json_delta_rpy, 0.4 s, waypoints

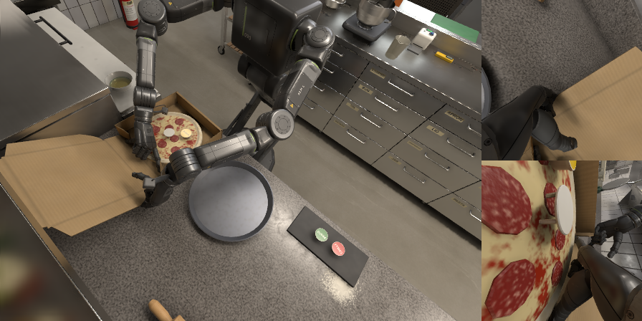R 655 1 -2, 68 -7 -73, 5 100 -4, 96, tips 10 -31 113, 27 150 87, 6 44 74, -10 40 66, -21 39 60. L 727 158 76, 36 -83 -44, -37 -55 75, 55, tips 15 0 124, 14 -96 125, 6 -44 74, -10 -40 66, -21 -39 60. Base. Camera 756 532 765, -43 -30 -85, -71 69 12

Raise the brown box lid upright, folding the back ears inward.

{"right": {"position": {"x": -1.9, "y": 0.4, "z": -4.5}, "rotation": {"roll": 0.4, "pitch": 0.1, "yaw": 0.2}, "thumb": {"thumb_x": 6.0, "thumb_y": 2.4, "thumb_z": 2.3}, "index": {"index_x": 2.7, "index_y": -0.8, "index_z": 1.0}, "middle": {"middle_x": 0.0, "middle_y": 0.0, "middle_z": 0.1}, "ring": {"ring_x": 0.0, "ring_y": 0.0, "ring_z": 0.1}, "little": {"little_x": -0.5, "little_y": -0.1, "little_z": -0.6}}, "left": {"position": {"x": -1.1, "y": 1.0, "z": 27.8}, "rotation": {"roll": 2.2, "pitch": -7.6, "yaw": -3.5}, "grip": 0.55, "thumb": {"thumb_x": 0.0, "thumb_y": 0.2, "thumb_z": 0.0}, "index": {"index_x": 2.1, "index_y": 6.3, "index_z": 2.0}, "middle": {"middle_x": 0.0, "middle_y": 0.0, "middle_z": 0.1}, "ring": {"ring_x": 0.0, "ring_y": 0.0, "ring_z": 0.1}, "little": {"little_x": 0.4, "little_y": 0.0, "little_z": 0.5}}}
